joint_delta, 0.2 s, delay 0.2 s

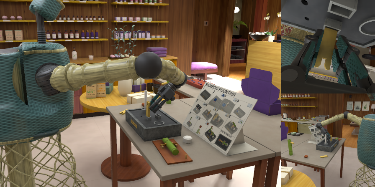R joints 110 48 59 99 136 104 -132, 601 -268 138, -73 5 -68, -6 -100 -2, 29. Torso joints 633. Base. Camera -35 -1578 606, 38 89 -26, 92 -39 0

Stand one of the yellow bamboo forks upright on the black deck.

R504503500506497497502482 T499 B500500500
